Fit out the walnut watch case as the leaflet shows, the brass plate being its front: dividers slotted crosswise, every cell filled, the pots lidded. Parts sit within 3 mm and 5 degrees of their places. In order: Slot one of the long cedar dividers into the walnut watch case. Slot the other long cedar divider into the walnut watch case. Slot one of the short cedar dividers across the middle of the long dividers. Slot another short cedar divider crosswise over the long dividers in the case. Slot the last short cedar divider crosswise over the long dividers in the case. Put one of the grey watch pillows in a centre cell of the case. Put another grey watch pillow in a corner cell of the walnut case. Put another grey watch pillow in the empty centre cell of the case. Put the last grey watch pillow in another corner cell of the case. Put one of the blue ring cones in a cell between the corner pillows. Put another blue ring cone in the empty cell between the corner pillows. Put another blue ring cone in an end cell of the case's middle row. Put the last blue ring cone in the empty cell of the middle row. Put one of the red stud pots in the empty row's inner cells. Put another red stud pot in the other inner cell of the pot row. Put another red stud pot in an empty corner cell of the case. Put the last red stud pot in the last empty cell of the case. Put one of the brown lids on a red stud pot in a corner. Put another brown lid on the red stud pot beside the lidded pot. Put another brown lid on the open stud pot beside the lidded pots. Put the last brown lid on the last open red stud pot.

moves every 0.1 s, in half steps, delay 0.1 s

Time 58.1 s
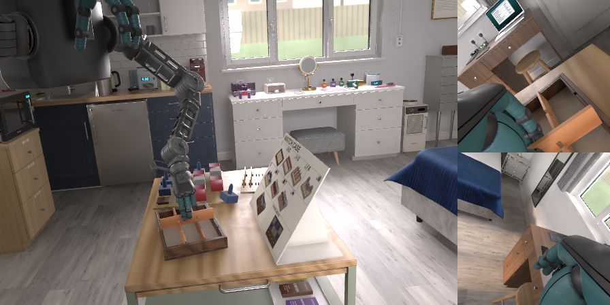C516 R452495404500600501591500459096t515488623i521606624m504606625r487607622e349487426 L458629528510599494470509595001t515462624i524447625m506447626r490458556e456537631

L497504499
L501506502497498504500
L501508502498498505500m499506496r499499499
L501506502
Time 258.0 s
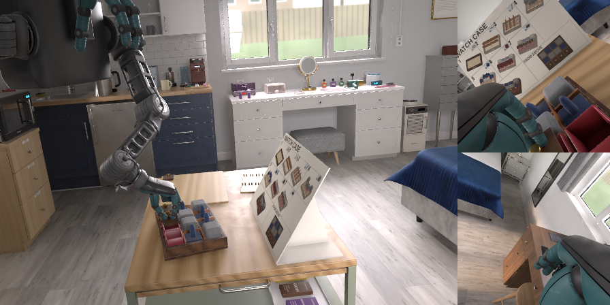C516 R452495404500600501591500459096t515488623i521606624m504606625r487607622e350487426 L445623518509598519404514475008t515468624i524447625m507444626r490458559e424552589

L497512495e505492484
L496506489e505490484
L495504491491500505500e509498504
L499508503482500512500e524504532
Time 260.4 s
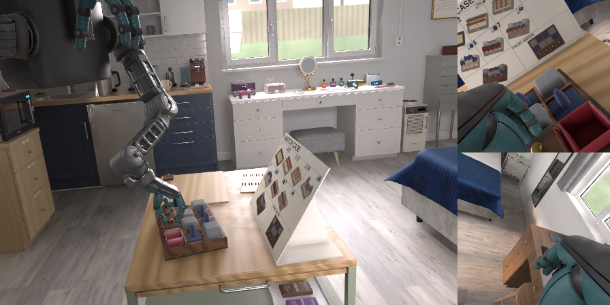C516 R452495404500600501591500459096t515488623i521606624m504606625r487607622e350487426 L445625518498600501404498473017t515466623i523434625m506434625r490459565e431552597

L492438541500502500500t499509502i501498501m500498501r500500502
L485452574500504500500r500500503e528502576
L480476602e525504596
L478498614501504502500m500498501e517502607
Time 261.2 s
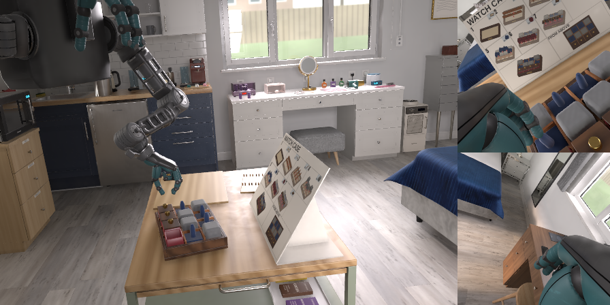C516 R452495404500600501591500459096t515488623i521606624m504606625r487607622e350487426 L440614551499600501403499477022t515471624i524435625m506435625r490459566e438552628

L478506619500504500500e497468608
L478506619e495460605
L477506617501502502500e492452602
L478506619501504502500e491446601
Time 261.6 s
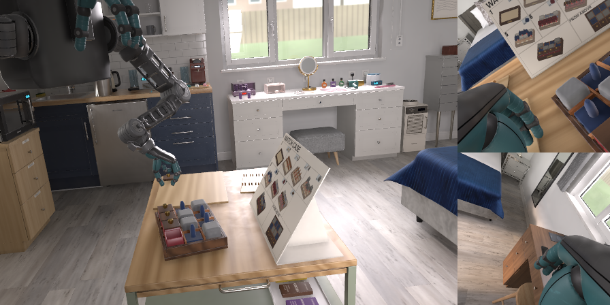C516 R452495404500600501591500459096t515488623i521606624m504606625r487607622e350487426 L436615575499600501402499480022t515471624i524435625m506435625r490459566e438546651

L476506620e488440595
L478506619500502500500e487434589
L477504617500502500500e484426584
L478506619500504500500e483422578
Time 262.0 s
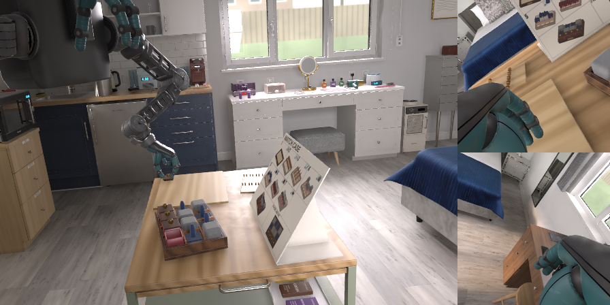C516 R452495404500600501591500459096t515488623i521606624m504606625r487607622e350487426 L431616599499600501402499482022t515471624i524435625m506435625r490459566e436534670

L476506620e483420569
L478506619500502500500
L477504617500502500500
L478506619500504500500
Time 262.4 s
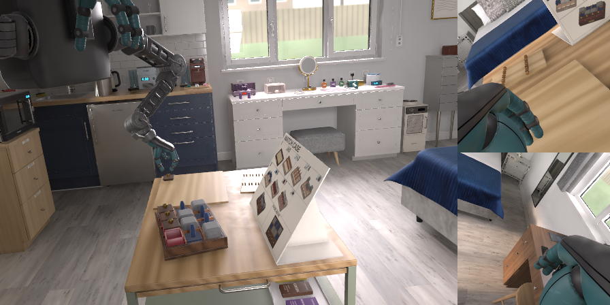C516 R452495404500600501591500459096t515488623i521606624m504606625r487607622e349487426 L427617623499600501401499485022t515471624i524435625m506435625r490459566e432518684

L478504619
L478504619500502500500
L475506618500502500500
L478514610500504500500
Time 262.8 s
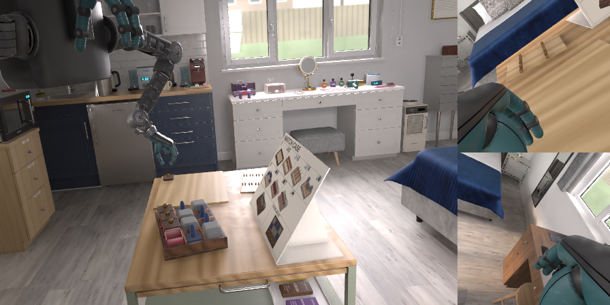C516 R452495404500600501591500459096t515488623i521606624m504606625r487607622e349487426 L423617647500600501401500488022t515471624i524435625m506435625r490459566e429503692

L482530592
L488544566500504500500
L492550536
L497544515
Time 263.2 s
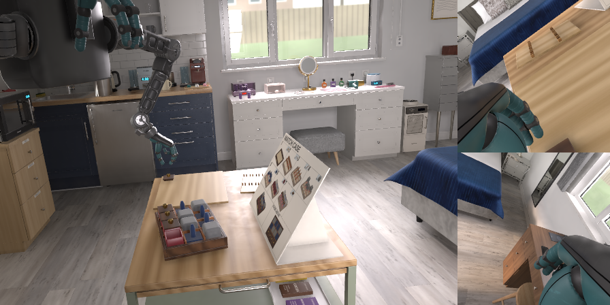C516 R452495404500600501591500459096t515488623i521606624m504606625r487607622e349487426 L420624664500600500400500491022t515471624i524435625m506435625r490459566e427499694

L499526503500500500500
hold
hold
hold
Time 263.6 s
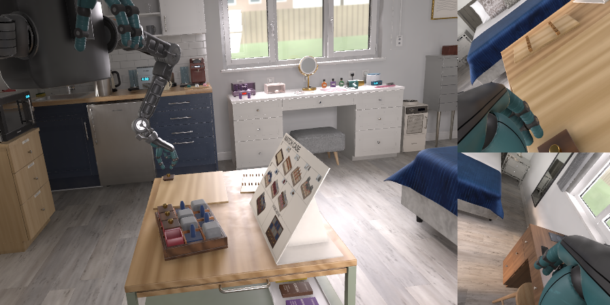C516 R452495404500600501591500459096t515488623i521606624m504606625r487607622e349487426 L419628666500600500400500491022t515471624i524435625m506435625r490459566e427503693

L504510491
L507522483500502500500
L507530483
L503530489
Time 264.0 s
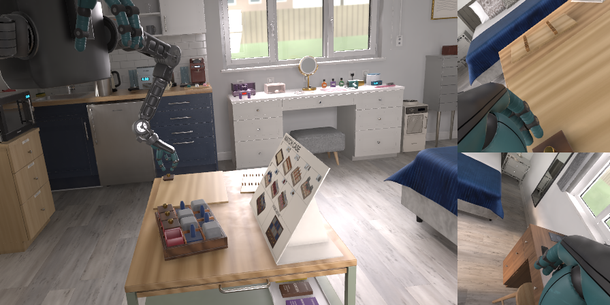C516 R452495404500600501591500459096t515488623i521606624m504606625r487607622e349487426 L420631663500600500400500491022t515471624i524435625m506435625r490459566e427505692

L501530497e505528488
L499528498
L502518499
hold
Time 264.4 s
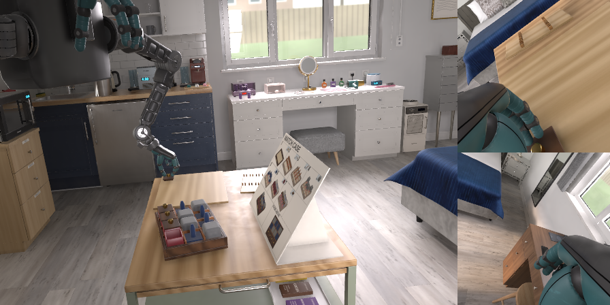C516 R452495404500600501591500459096t515488623i521606624m504606625r487607622e350487426 L420637663500600500400500491021t515471624i524435625m506435625r490459566e427511690

hold
Li500500501m500499501
hold
R500502500 L498500501
R500510500e503510501 Li500499501e502502504
R500520500e503522501 Le501502506
R500528500e503530501 Lm500499500e500504509
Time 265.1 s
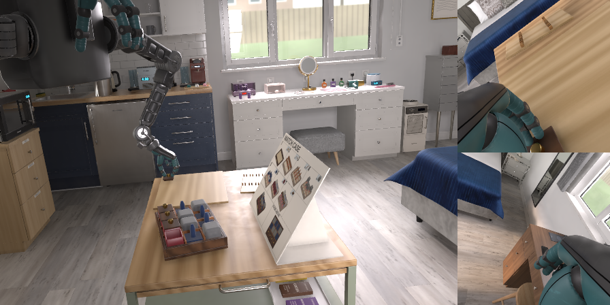C516 R452495404500600501591500459096t515488623i521606624m504606625r487607622e349487426 L421637663500600500400500491021t515471624i524435626m506435625r490459566e428512690

R500532500e502534499 Li500498500e501504511
R500538500e500538500 Le501506511
R498536501e500536500 L498502501e501504511
R500530500e500530500 Le499504507
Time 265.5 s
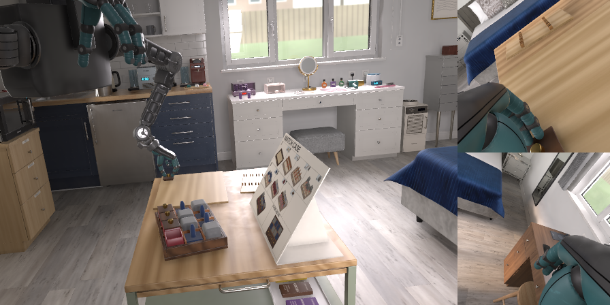C516 R452502404500600501591500459096t515488623i521606624m504606625r487607622e350494426 L421637663500600500400500491021t515471624i524436625m506434625r490459566e428513692

R499524498e502524499 Li500498500e498504505
R500514500e500514500 Lm500501500
hold
R500500500
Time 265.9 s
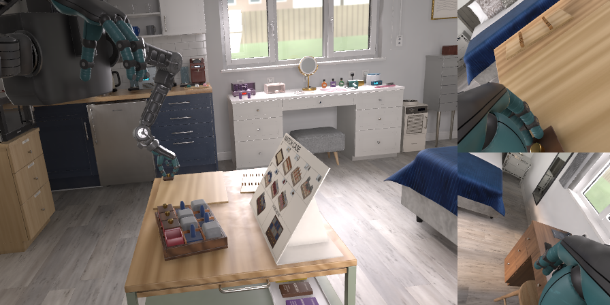C516 R452507404500600501591500459096t515488623i521606624m504606625r487607622e350499426 L420637663500600500400500491022t515471624i524435625m506434625r490459566e428513693

L500502500
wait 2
L500504500t500496500i500504500m500505500
L500500500
L500480500i500504500
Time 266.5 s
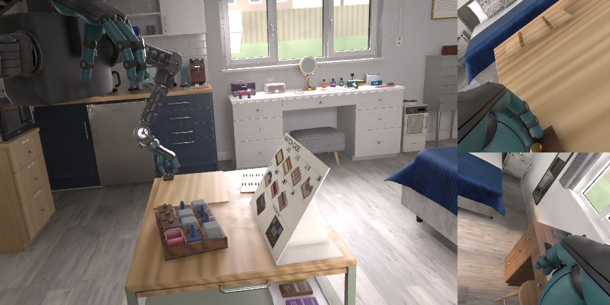C516 R452507404500600501591500459096t515488623i521606624m504606625r487607622e350499426 L421637663500600500400500491020t515471624i524435625m506436625r490459566e428513693

L499452498t500502500i500505500m500505500
L503420489499498498500i500504500m500505500
L506406474501496497500i500505500
L512418443503496496500i500505500m500505500
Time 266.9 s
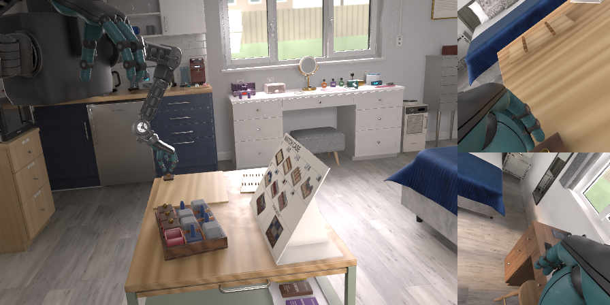C516 R452507404500600501591500459096t515488623i521606624m504606625r487607622e350499426 L421628662500600500400500491014t515470624i524440625m506443625r490459566e427505695

L518442415504496498500i500505500m500505500
L522468395504496498500i500505500m500505500
L523486387504496498500t500499500i500504500m500501500
L522496386503498496500t501494499i499502499m500501499r500500499
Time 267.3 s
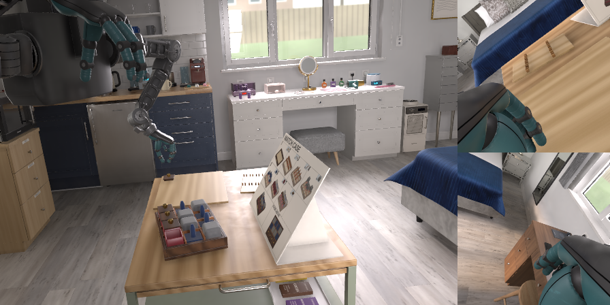C516 R452507404500600501591500459096t515488623i521606624m504606625r487607622e350499426 L424616647501600503401502488009t515472624i524446626m506448625r490459566e428502695

L522498386503498496500t500494500i500502500m500501500r500500501
L522498386504498498500t500495500m500501500
L522498386504498498500t500496501r500500501e529606444
L522498386504498498500t500495500
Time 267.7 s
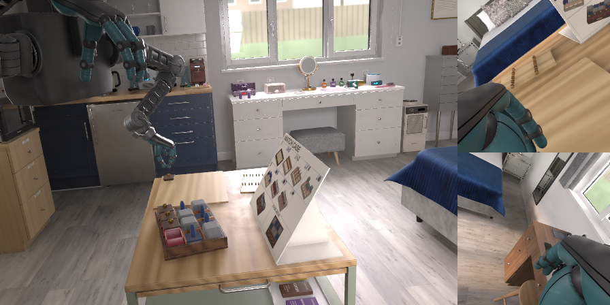C516 R452507404500600501591500459096t515488623i521606624m504606625r487607622e350499426 L428615624503600505401504486002t515466624i524448626m506450625r490460566e431521689

L525498386503498496500t500495500
L523498387503496496500t500494500
L522498386t500495500
L522498386504498498500i500501500e518580399
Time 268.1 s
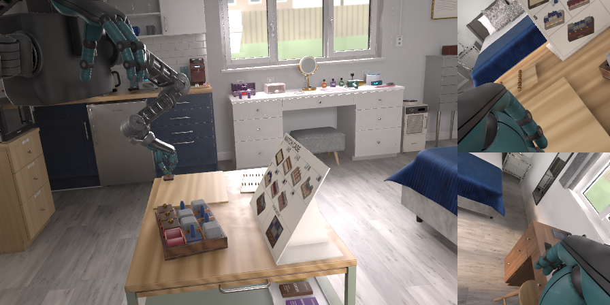C516 R452507404500600501591500459096t515488623i521606624m504606625r487607622e350499426 L432615601505600507402506483000t515461624i524449626m506450625r490460567e436542674

L522498386504498498500t500496498i499503499m500502499r500500499e519568392
L523496387503496496500t500495498m500503499r500500497e515560389
L522498386503496496500t500497499m500502499e509552391
L523496383t500496499m500502499r500500497e479558398
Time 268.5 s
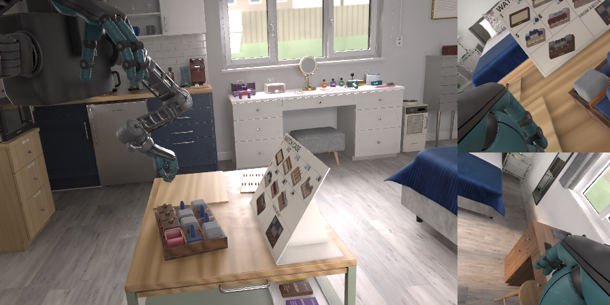C516 R452507404500600501591500459096t515488623i521606624m504606625r487607622e350499426 L436615578505599509402507481000t515459624i524450625m506450625r490459565e439556653

L523496383501498497500r500500497e440564405
L520496387503496496500e428560405
L520498387r500499498e445540395
L524496385503498496500e471520388
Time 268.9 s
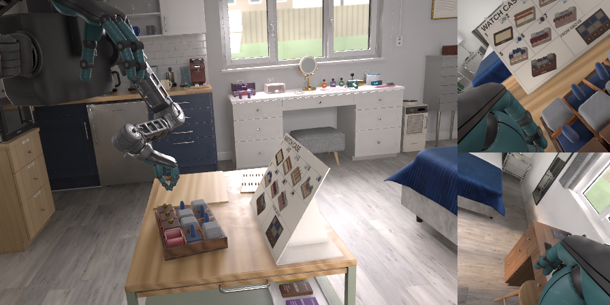C516 R452507404500600501591500459096t515488623i521606624m504606625r487607622e350499426 L441614555506599512403509478000t515459624i524450625m507450625r490459562e430568633

L525496386503498496500e488504386
L523496387503496496500e496492384
L522496386500496496500
L522496386500498496500e503470384
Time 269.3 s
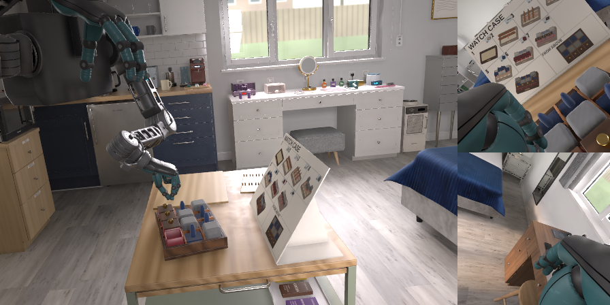C516 R452507404500600501591500459096t515488623i521606624m504606625r487607622e350499426 L445614532507599515403510477000t515459624i524450625m507450625r490458561e426570609

L521500388503498496500e518452383
L523508399e523440387
L519520414501496497500e512440400
L512534446e501456431
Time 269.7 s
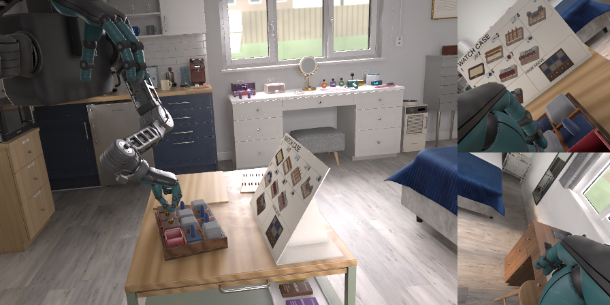C516 R452507404500600501591500459096t515488623i521606624m504606625r487607622e350499426 L449615510509598516404513475000t515459624i524450625m507450625r490458561e428561585

L505540475502498499500e498474458
L504528495
L502510499
hold
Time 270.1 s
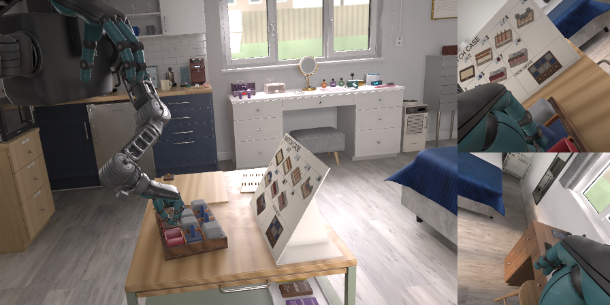C516 R452507404500600501591500459096t515488623i521606624m504606625r487607622e350499426 L451621503510598518405514473000t515459624i524450625m507450625r490458561e427555575

hold
hold
L496482518498500501500t500498499i500500499m500500499e528500521
L492468541498502501500t500504499i501494500m500494500r500501502e548504547
L487474577496504502500t500510500i500490500m500487500r500501505e553520581
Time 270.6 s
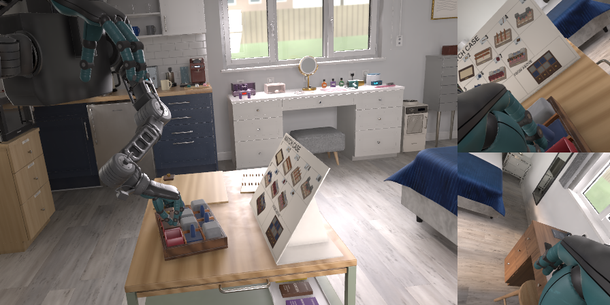C516 R452507404500600501591500459096t515488623i521606624m504606625r487607622e350499426 L450620503509598517405514473000t515459624i524450625m507450625r490458561e429555576

L480494602497504504500t500512501i501487501m500486501
L474504616497504504500t500510501i500489501
L474504616497504504500i500493500e492548623
L476502615497502504500r500500501e457558630
